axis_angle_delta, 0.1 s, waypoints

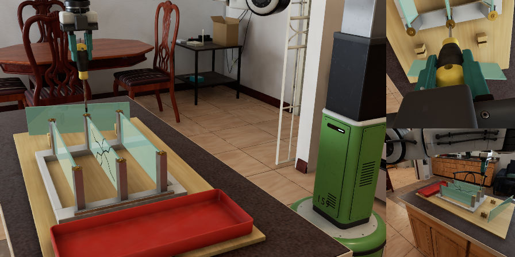R 871 -118 311, 0 1 -100, 100 0 0, 31. Base. Camera 1110 1123 551, -40 -85 -35, -90 43 1

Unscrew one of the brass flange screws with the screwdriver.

position: 0.0 0.0 -0.1; rotation: -0.02 0.00 -1.00 28.5; gripper: 2.2
base: 0.0 0.0 0.0
